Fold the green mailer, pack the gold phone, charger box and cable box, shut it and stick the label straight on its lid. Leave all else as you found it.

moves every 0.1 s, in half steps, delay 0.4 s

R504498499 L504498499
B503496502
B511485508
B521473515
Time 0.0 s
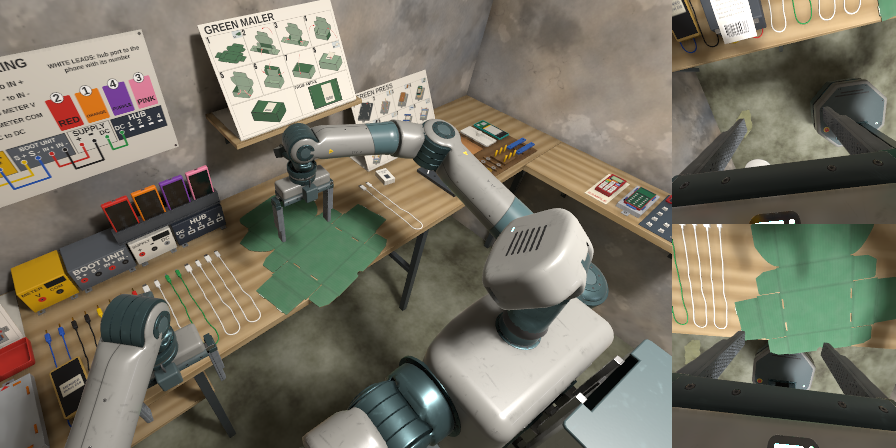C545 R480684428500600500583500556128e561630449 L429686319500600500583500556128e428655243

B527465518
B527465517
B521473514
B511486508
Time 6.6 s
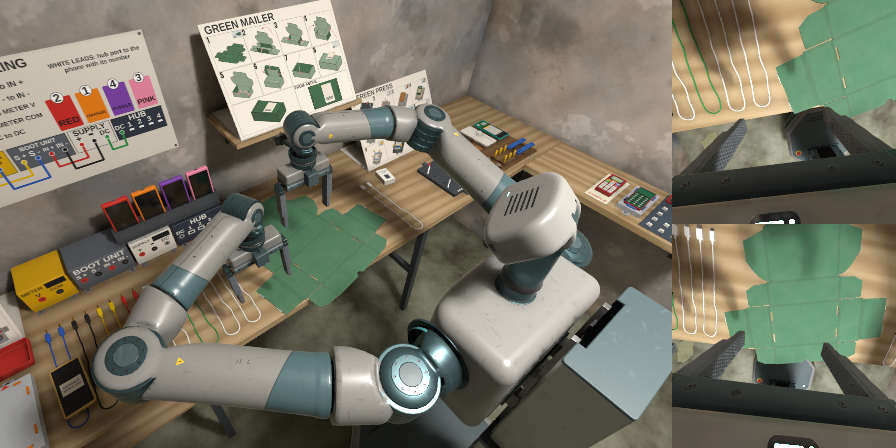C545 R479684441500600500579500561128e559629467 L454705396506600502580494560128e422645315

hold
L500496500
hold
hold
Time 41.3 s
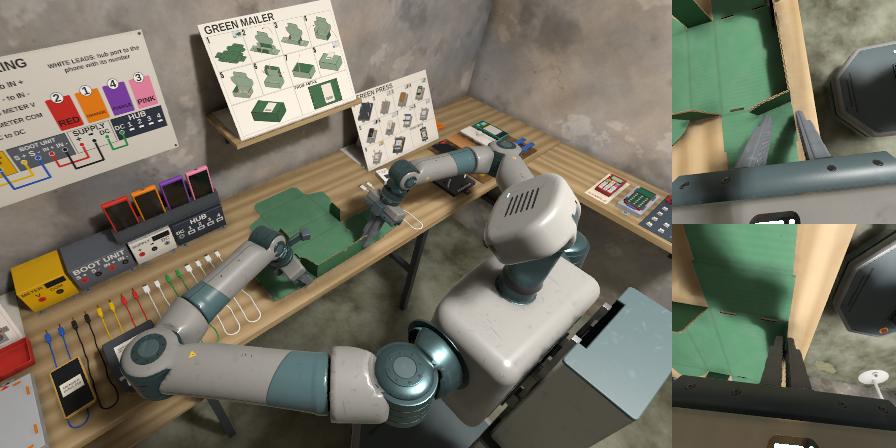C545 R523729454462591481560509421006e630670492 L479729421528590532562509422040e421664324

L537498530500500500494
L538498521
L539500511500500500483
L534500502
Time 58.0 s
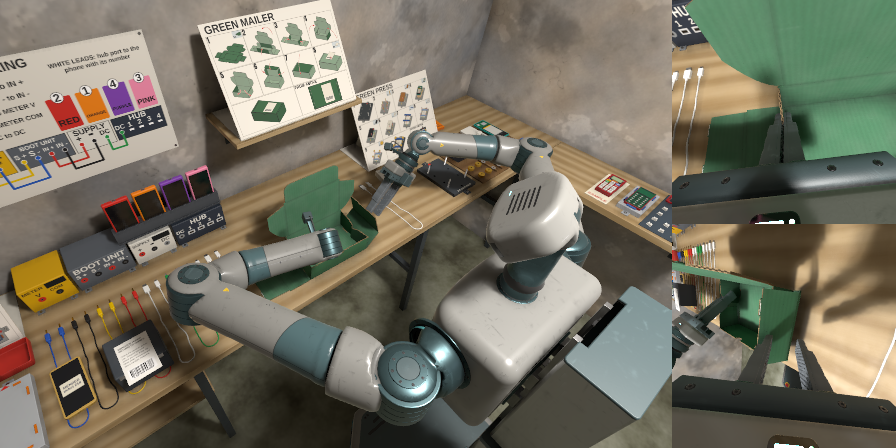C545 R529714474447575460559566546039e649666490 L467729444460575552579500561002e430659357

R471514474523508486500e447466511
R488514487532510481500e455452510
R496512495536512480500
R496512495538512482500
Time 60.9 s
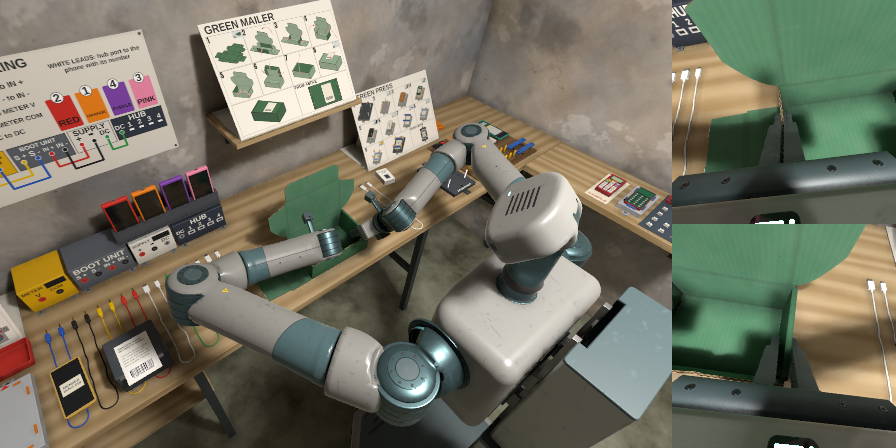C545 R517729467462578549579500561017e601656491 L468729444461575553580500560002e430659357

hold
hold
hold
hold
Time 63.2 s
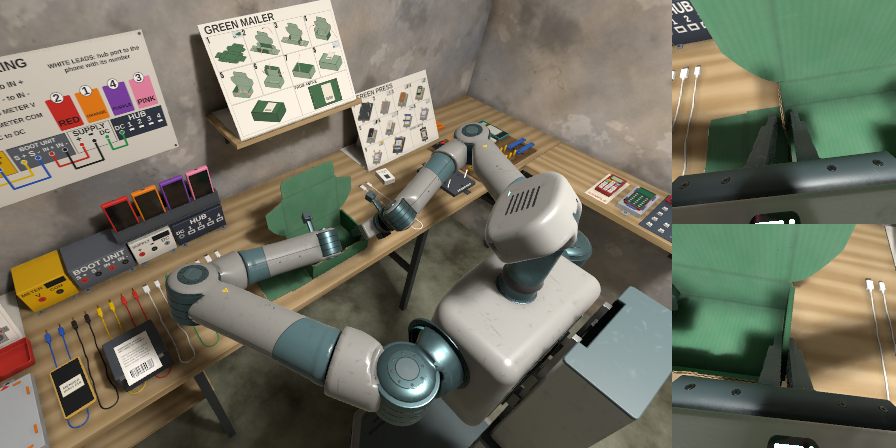C545 R518729467462578549579500561009e602656491 L468730444461576551580500560023e430659357

R502500499 L546422534488502481479e520442529
L571448545481504473500e527456546
L589468549476504465500e533472559
L600480552476506464500e538486566
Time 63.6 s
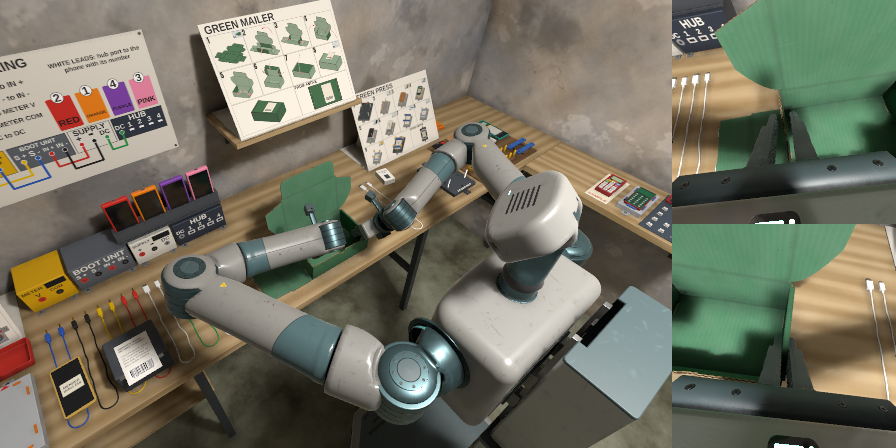C545 R518729467462578549579500561009e602656491 L470719443461576552580500560013e430652357

L605486553477506461500
L605488553477506461500
L604490555477506461500
L597498562475506462500
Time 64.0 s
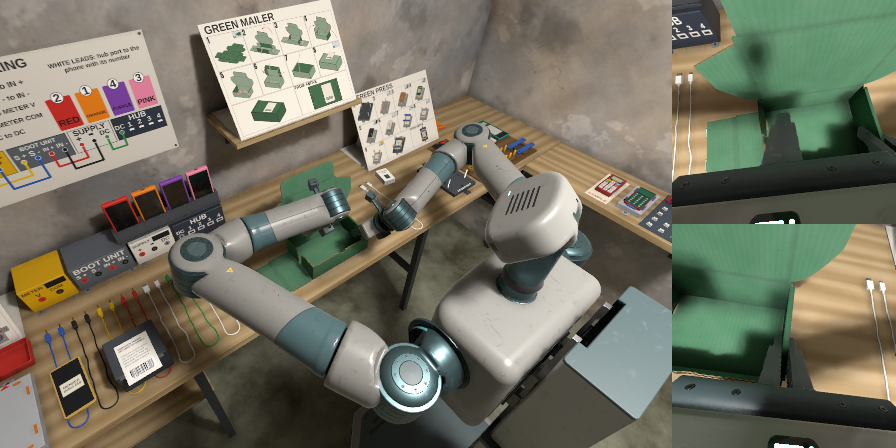C545 R518729467462578549579500561009e602656491 L481710450474586543580494559000e434644363

L590508566475506462500
L582518573475504462500
L572528576478504463500e563550574
L549538556485504473500
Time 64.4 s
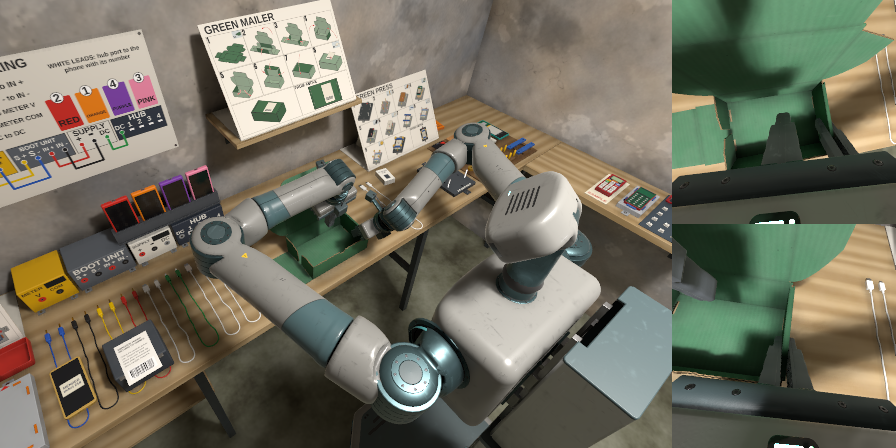C545 R518729467462578549579500561009e602656491 L498709459495595531580485558000e441644375

L527542531
L509538510
L502532499
hold
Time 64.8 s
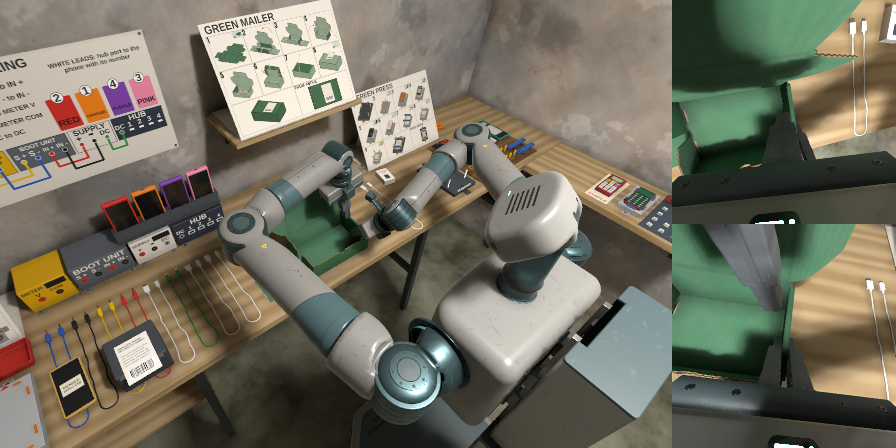C545 R518729467462578549579500561009e602656491 L511712471516597517578477559000e451650388

hold
hold
L499522496
L499532496
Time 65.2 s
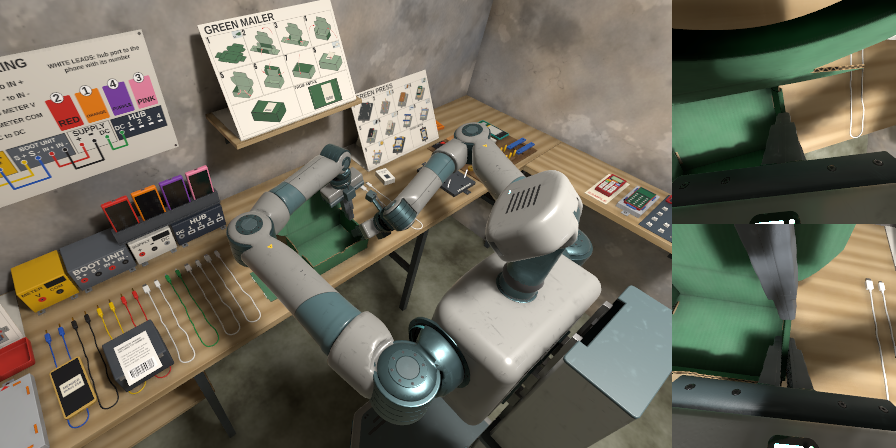C545 R518729467462578549579500561009e602656491 L513718474520597515577475558000e454656391

L499542496
L499550496
L499552496
hold
hold
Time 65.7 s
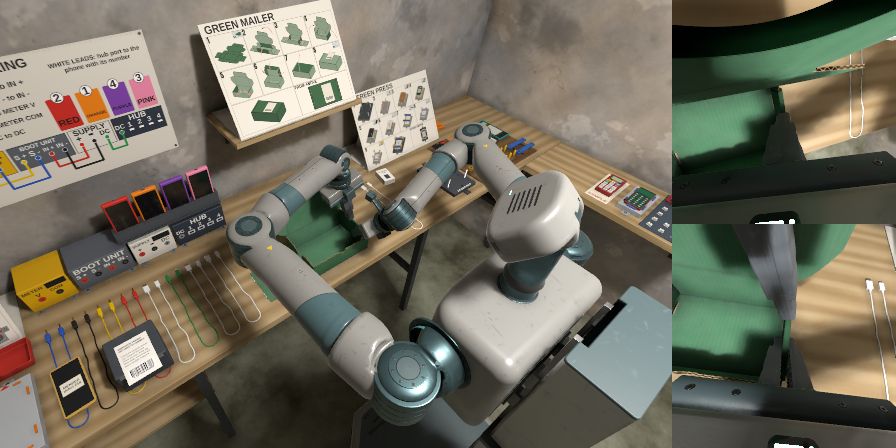C545 R518729467462578549579500561009e602656491 L513718474521596516577474558000e454656391

hold
hold
hold
hold
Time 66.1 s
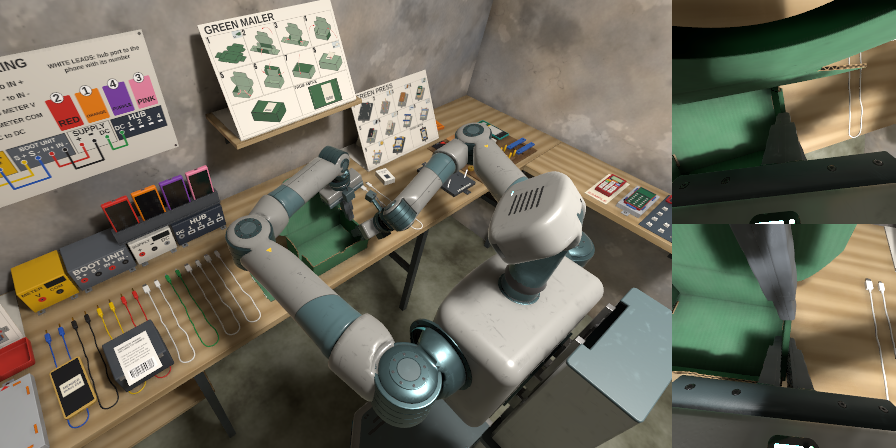C545 R518729467463578549579500561009e602656491 L513718474522596517577472558000e453657390

hold
hold
hold
hold
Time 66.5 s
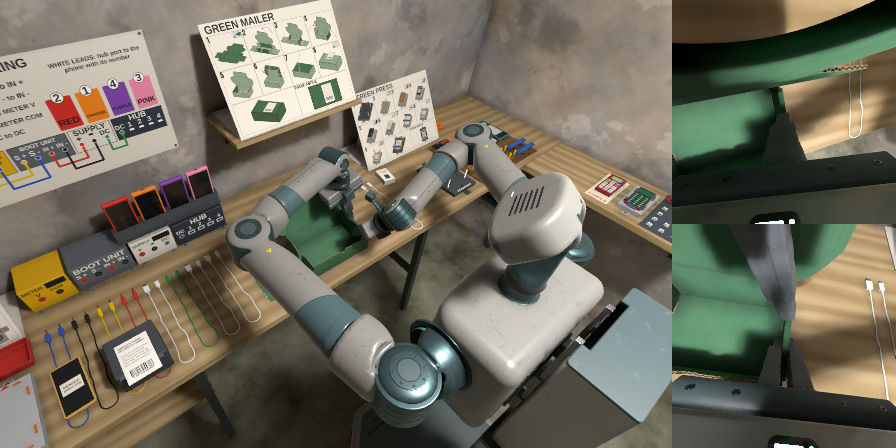C545 R518729467463578550579499561009e602656491 L513718473522596517577472558000e453658390

hold
hold
hold
hold
hold
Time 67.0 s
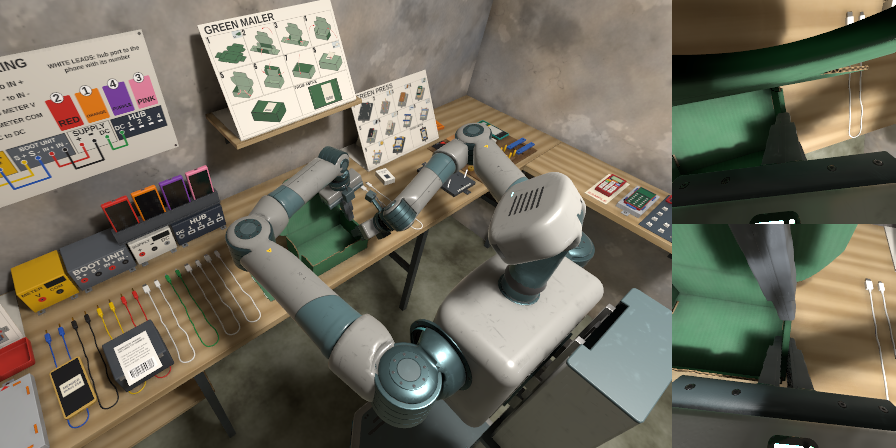C545 R518729467463578550579499561009e602656491 L513718473522596517577472558000e453658390

hold
hold
L499548498
hold
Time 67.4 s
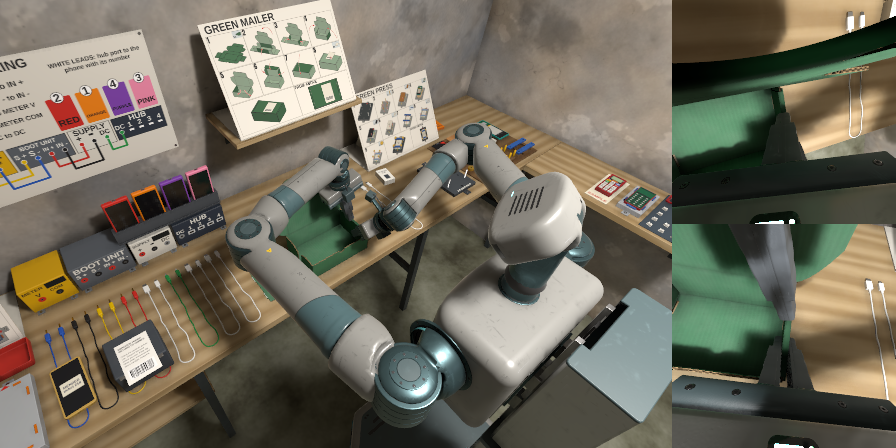C545 R518729467463578550579499561009e602656491 L513718473522596517577472558000e453658390

hold
hold
hold
hold
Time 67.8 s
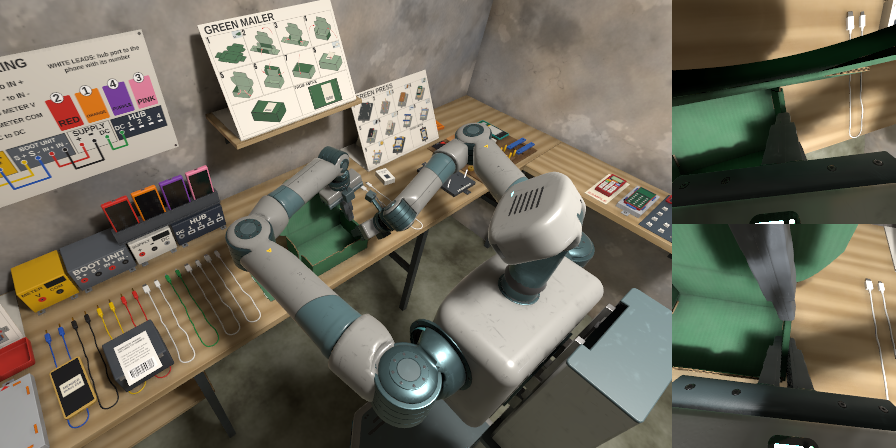C545 R518729467463578550579499561009e602656491 L513718473522596517577472558000e453658390

hold
hold
hold
hold
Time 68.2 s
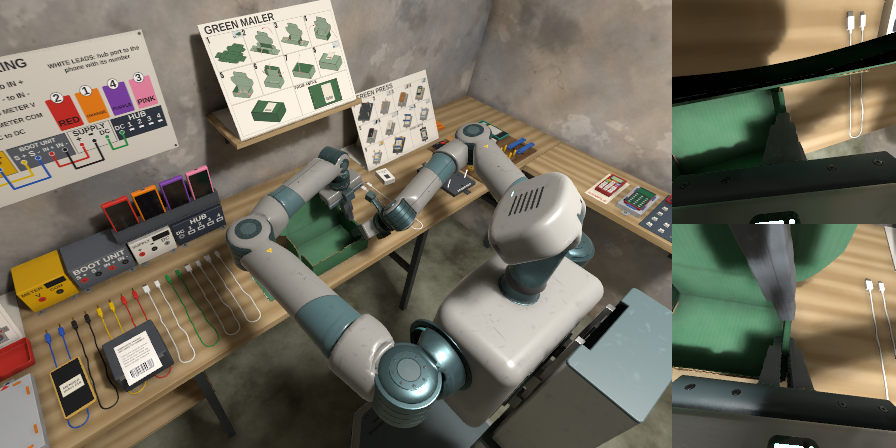C545 R518729467463578550579499561009e602656491 L513718473522596517577472558000e454658390

hold
hold
hold
hold
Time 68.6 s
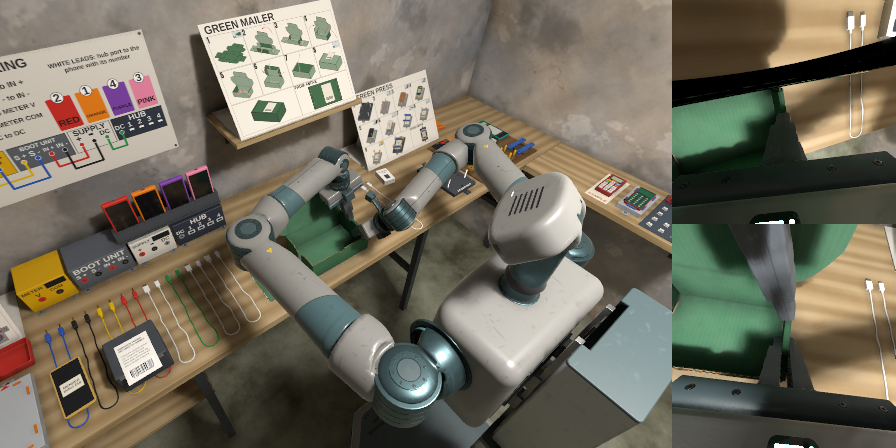C545 R518729467463578550579499561009e602656491 L513718473522596517577472558000e454658390

hold
hold
hold
hold
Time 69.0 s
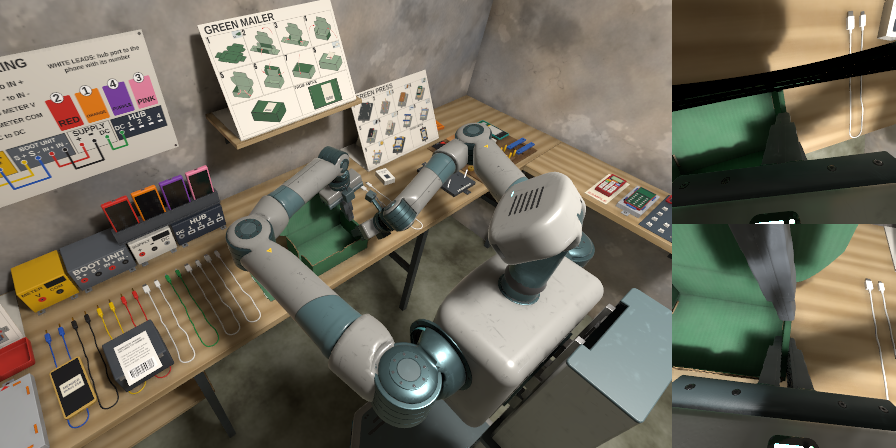C545 R518729467463578550579499561009e602656491 L513718473522596517577472558000e454658390

hold
hold
hold
L499516498
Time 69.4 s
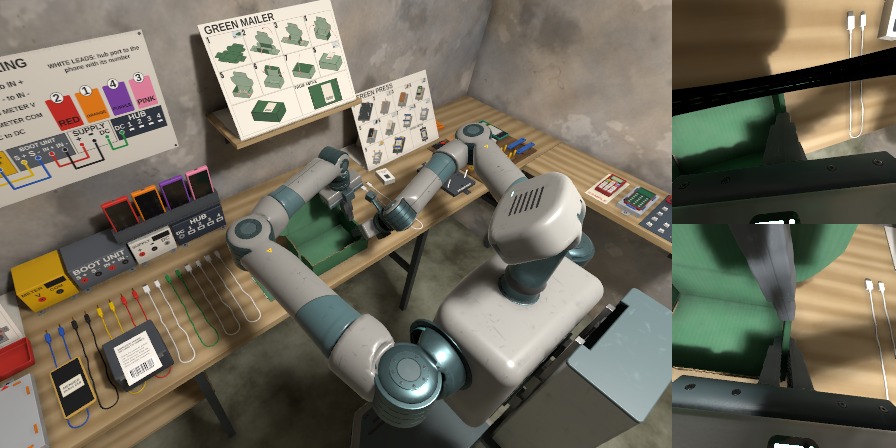C545 R518729467463578550579499561009e602656491 L513718473522596517577472558000e454658390

L496486495
L479456473498498501500e478468476
L454434447502498499500
L428436420505500496500
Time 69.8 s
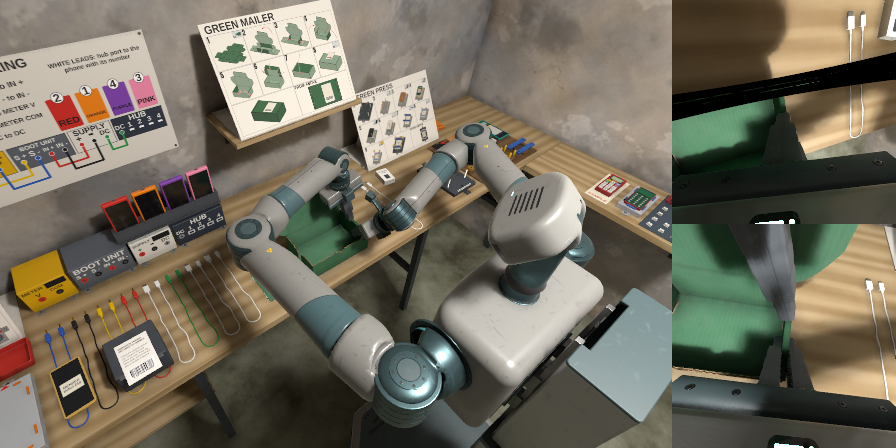C545 R518729467463578550579500561009e602656491 L513718473522596517577472558000e454658390

L412460406505500494500
L402486401505500494500
L396498403503500495500
L396504403503500495500e427518376
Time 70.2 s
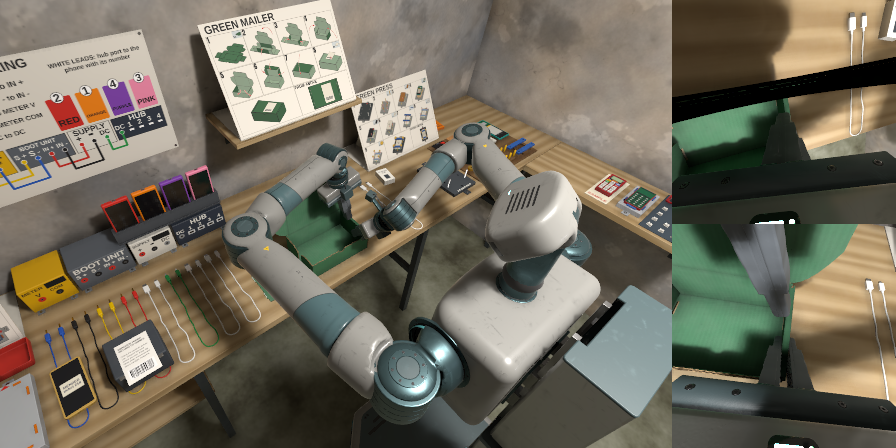C545 R518729468462578549579500561009e602656491 L510714471521596516576473559000e451654387

L396504403503500495500e437516375
L398502402503500495500e442516371
L397504400503502495500e453518370
L396502403503502495500e460516372
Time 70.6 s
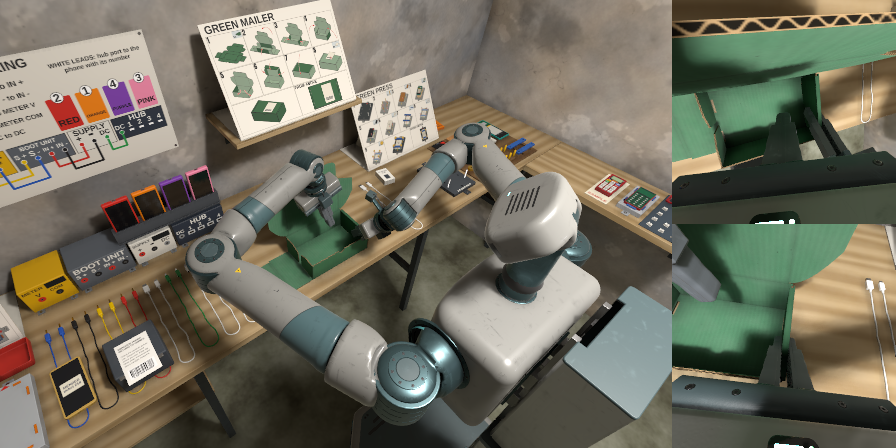C545 R518729467462578549579500561009e602656491 L495709456524595519576469558000e437654369

L396506403503500495500e466514374
L398506404503500495500
L398512404503500495500
L403530407503500495500
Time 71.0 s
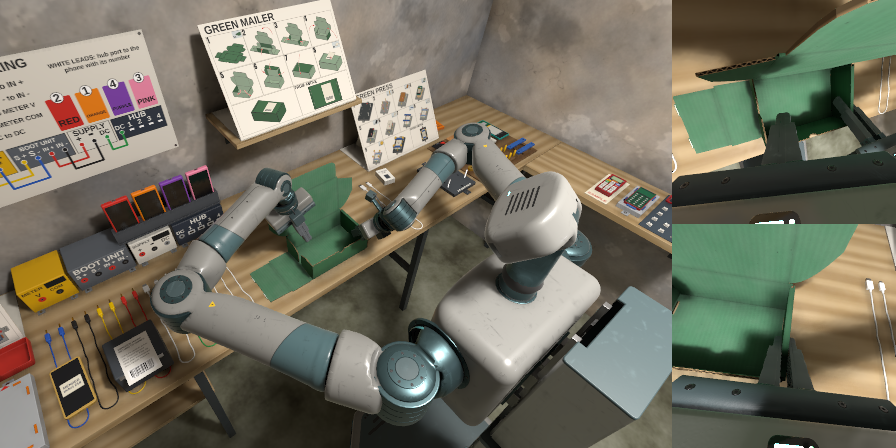C545 R518729467462578549579500561009e602656491 L477710440527594521575466557000e427656348

L411552411503500495500
L418572419503500495500
L428582426503500495500
L450564449
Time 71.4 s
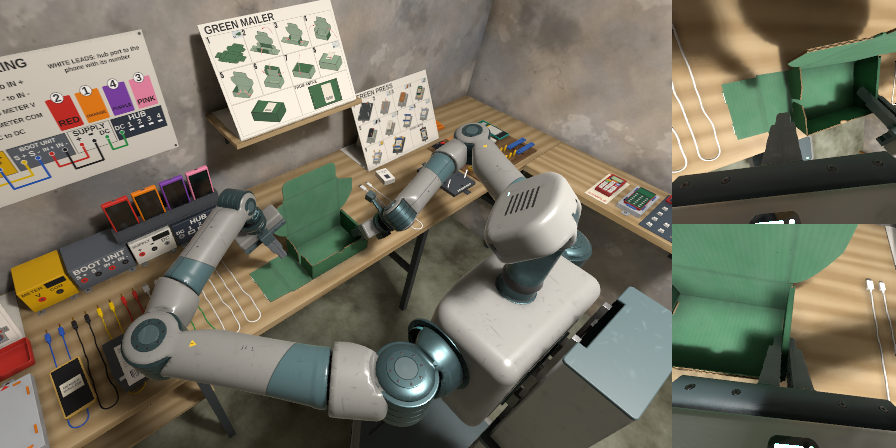C545 R518729467462578549579500561009e602656491 L460711425530593523574462556000e422659327

hold
hold
hold
hold
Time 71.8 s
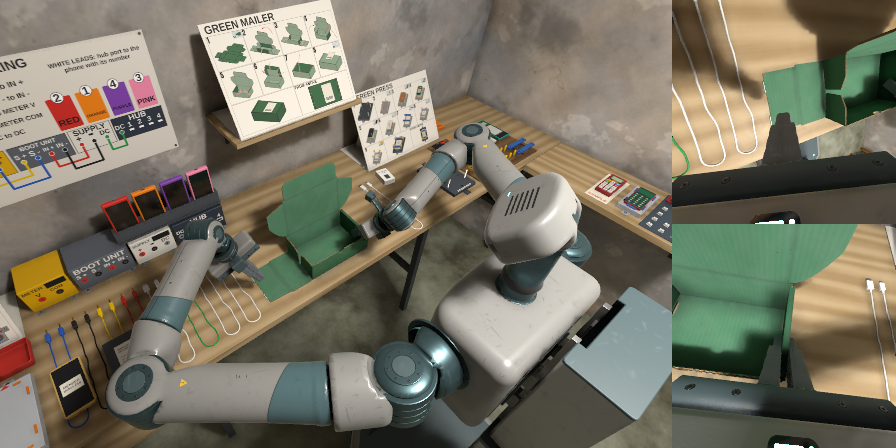C545 R518729467462578549579500561009e602656491 L446721411533591525572459555000e421665310

hold
hold
hold
hold
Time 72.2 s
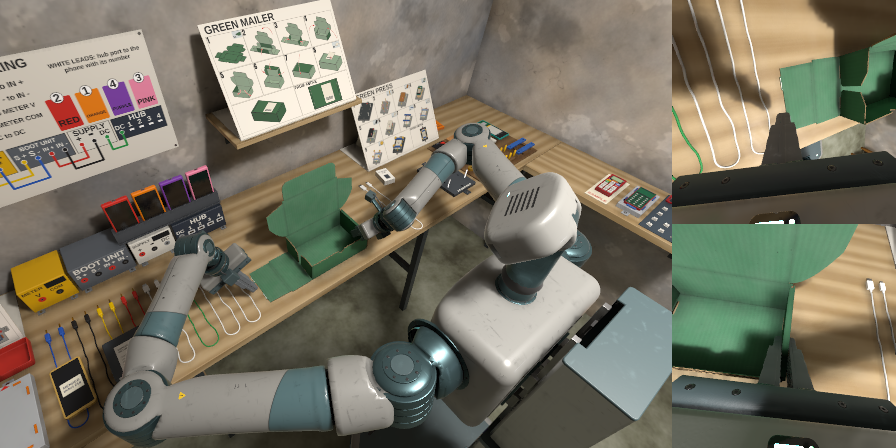C545 R517729467462578549579500561009e602656491 L443726408534591525572458555000e421667306

L504498501
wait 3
R504500501497500503500 L501516497
R505500503494500506500 L501534497502498499500e501510497
R505500503491500511500 L504542499
R505500503491500511500 L509538503
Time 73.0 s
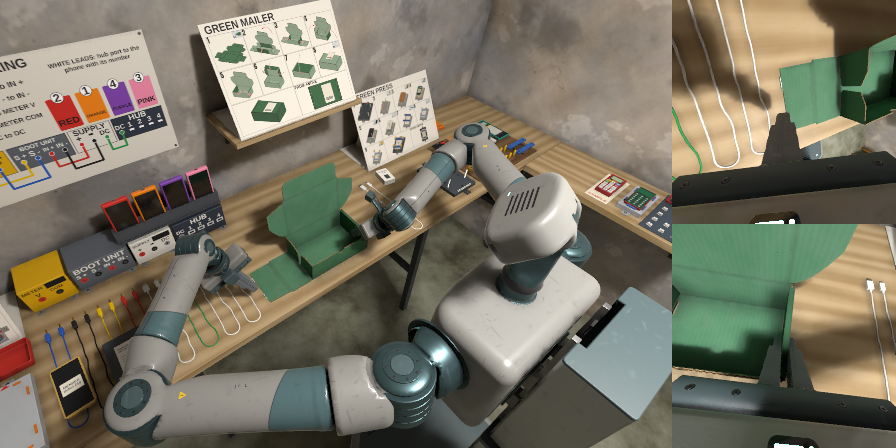C545 R517729467462578549579500561009e602656491 L443726408533591525572458555000e421667306

L518524511
L527510519
L528494521
R502500499501500497500 L527480519
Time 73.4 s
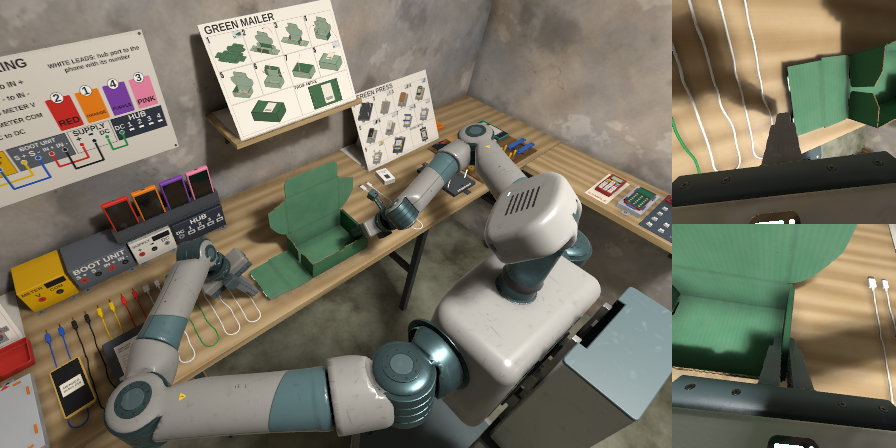C545 R518729467459578547579505561009e605657492 L443731408534591526572458555000e422668305

R501500497503500495500 L524466517
R499502496506500492500 L528456521
R496502495506500492500 L535450525
R496504495504500492500 L541448529501500497500
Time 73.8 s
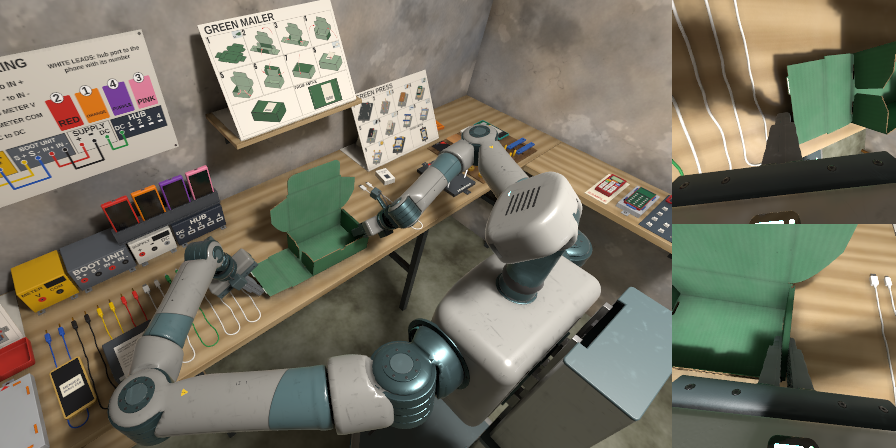C545 R518729468457578545579508561009e608658492 L446732410533591526571458556000e422669307

R498504494503500497495 L546442534509500489500
R499506496 L552438538516500478510
R499506496 L554442539523500472507e501506502
L555450541524500469514
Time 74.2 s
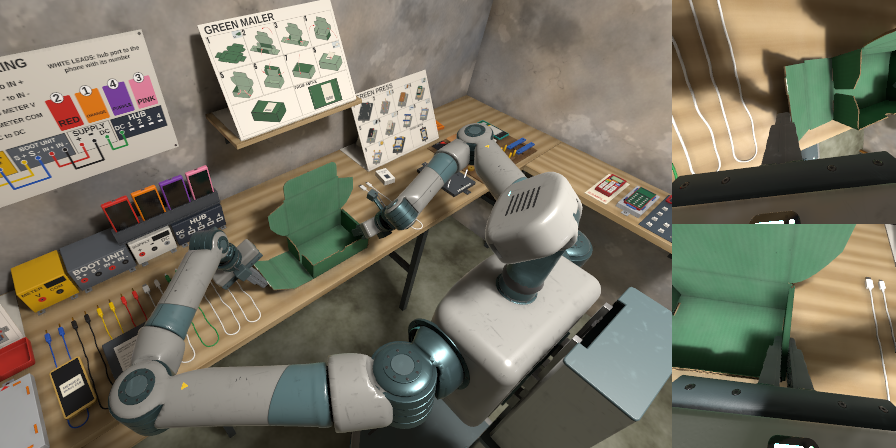C545 R518729468462578549580501561009e604657492 L450726413533591526572458556000e421667310

L561466546524500469500
L566480550523500472530
L571496553518500477500
L574506554512500486515
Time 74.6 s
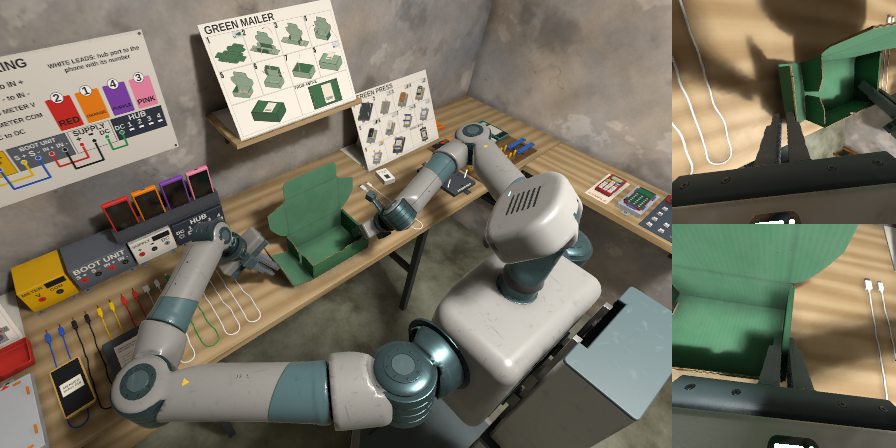C545 R518729468463578550580500561009e603656491 L458717419543584533567446551010e421667313

L574512556
L569512554500498500504e505510561
R499506496498500501500 L552514538495496512500e503484562
L532514521491492526500e501470548
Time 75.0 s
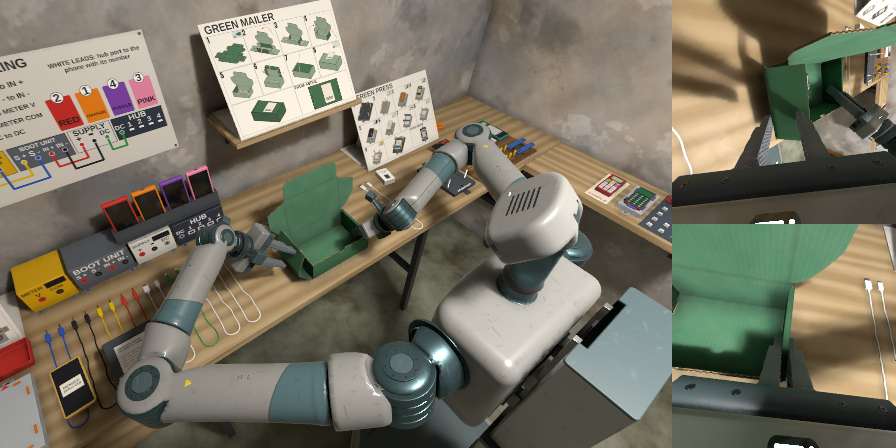C545 R518729468463578550580499561009e602656491 L468714427554573542557431544053e422671314

L515514508491490537500e499456544
L508512504490488541500
L504512501492488542500
L504512501492488542500
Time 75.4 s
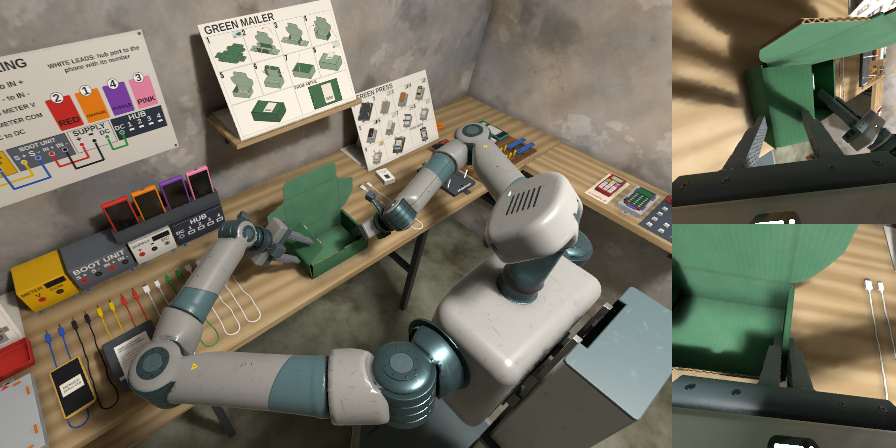C545 R518729468463578550580499561009e602656491 L478716435553573543558432545059e422673323

L503514501494488542500
L503516501495490544500
L502518499497490543500
L502520499497492545495
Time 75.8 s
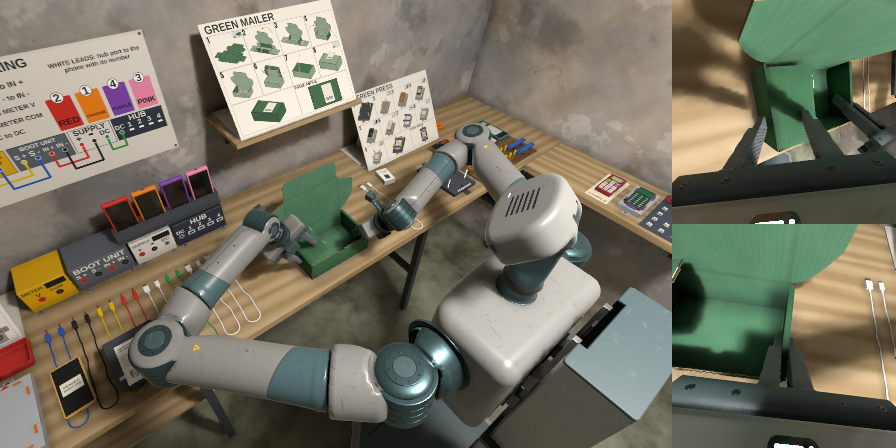C545 R518729467463578549579500561009e602657491 L479718436535584542567446551059e422666330

L500522500499492544500
R501506497500500500500 L498522501501494544500
L494522500501494544500
L494522500499496544492
